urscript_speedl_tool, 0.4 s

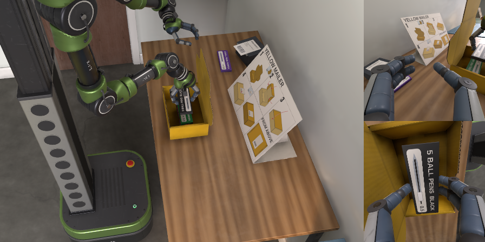R 17 1320 1158, 0 100 -1, -99 0 -11, 49, tips 0 -33 145, 12 33 146, -12 33 146. L 52 1249 1463, 76 19 -62, -65 17 -74, 35, tips 0 26 146, 12 -26 147, -12 -25 147. Base. Camera 1445, 0 79 62, 100 0 0

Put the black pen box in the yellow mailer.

speedl(in_tool([-0.002, -0.001, 0.000, 0.00, -0.01, -0.01]), a=5) # right
rq_move(186) # right
set_thumb([0.000, 0.000, 0.000]) # right
set_index([0.000, 0.000, 0.000]) # right
set_middle([0.000, 0.000, 0.000]) # right
speedl(in_tool([0.000, 0.000, 0.000, 0.00, 0.00, 0.00]), a=5) # left
rq_move(185) # left
set_thumb([0.000, 0.000, 0.000]) # left
set_index([0.000, 0.000, 0.000]) # left
set_middle([0.000, 0.000, 0.000]) # left
set_base([0.000, 0.000, 0.000])
